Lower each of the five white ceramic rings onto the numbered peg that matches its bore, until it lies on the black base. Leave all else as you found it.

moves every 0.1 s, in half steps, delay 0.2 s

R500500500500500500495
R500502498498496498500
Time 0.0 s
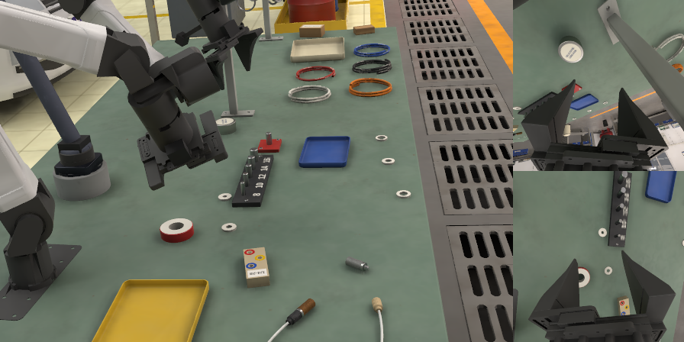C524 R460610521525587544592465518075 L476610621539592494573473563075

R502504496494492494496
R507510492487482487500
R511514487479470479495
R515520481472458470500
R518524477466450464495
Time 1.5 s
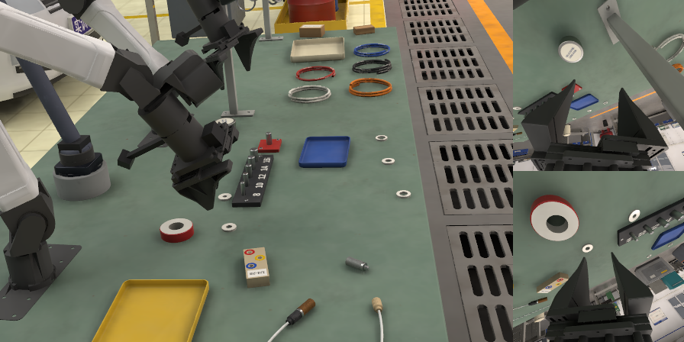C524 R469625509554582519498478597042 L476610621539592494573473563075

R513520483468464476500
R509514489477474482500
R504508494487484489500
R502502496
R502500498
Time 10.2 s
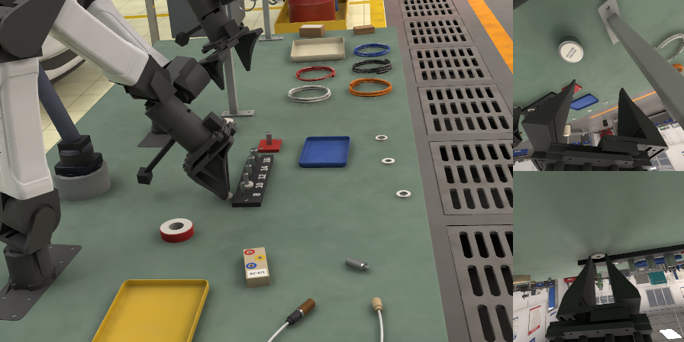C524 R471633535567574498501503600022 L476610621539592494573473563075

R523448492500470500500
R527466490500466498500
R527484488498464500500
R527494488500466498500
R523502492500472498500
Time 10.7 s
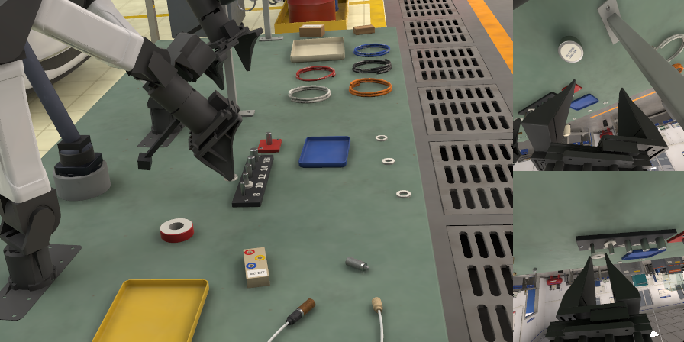C524 R476623533566574512480503598022 L476610621539592494573473563075

R517504493500480498500
R508504497500488500500
hold
hold
hold
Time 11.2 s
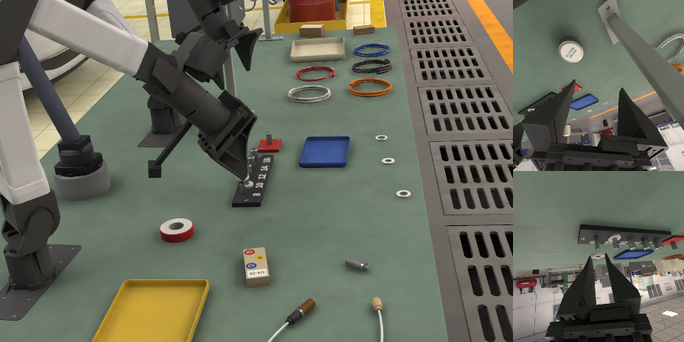C524 R480623531564574523463503593022 L476610621539592494573473563075

hold
R500504502
R498508504
R498512502
R500514502
R500514502
R502512500
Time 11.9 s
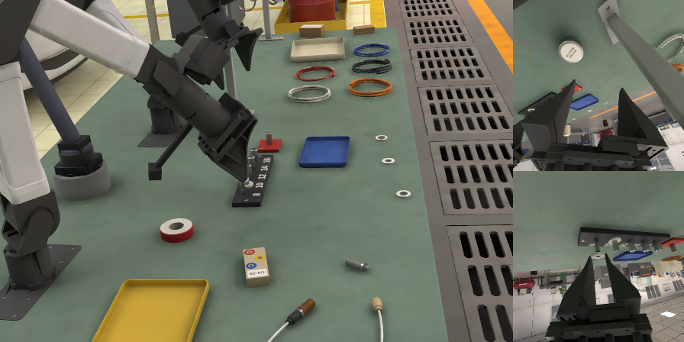C524 R480624532564574523463504593022 L476610621539592494573473563075

R500514500
R500514502
R500514500
R500512500
R500512502
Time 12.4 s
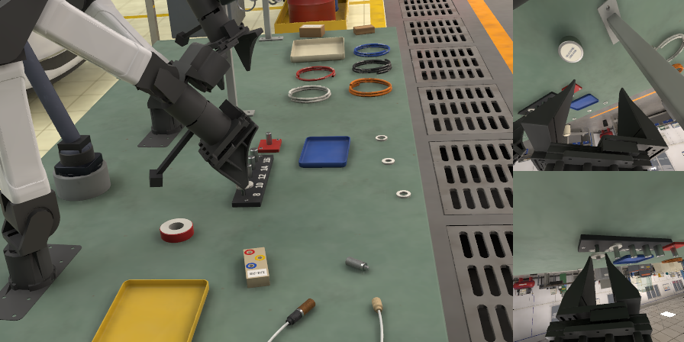C524 R480627532564574523463503593022 L476610621539592494573473563075

R500512502
R502512500
R502512500
hold
hold
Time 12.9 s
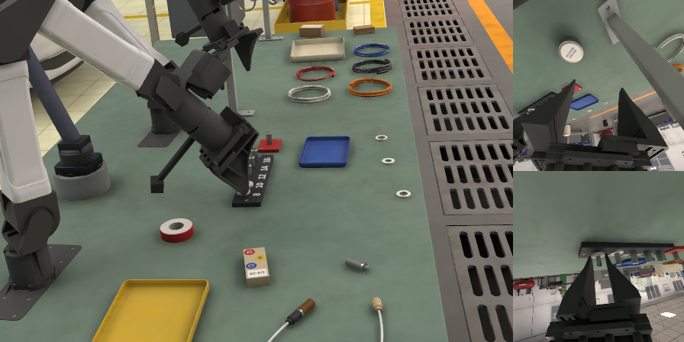C524 R480631532564574523463503593022 L476610621539592494573473563075

hold
R500504500
R500506500500500500510
R500506502500500500508
hold
hold
